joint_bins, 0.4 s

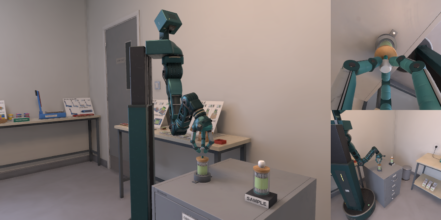R joints 67 12 124 20 -100 159, 258 -329 145, 0 0 -100, -81 59 0, 17, tips 0 -17 152, 14 8 152, -16 9 152. Torso joints 614. Base. Camera 265 -1418 422, -16 98 -8, 99 16 -2

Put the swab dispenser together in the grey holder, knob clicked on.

128 123 122 127 138 125 4 128 128 128 128 128 128 128 128 128 128 128 128 128
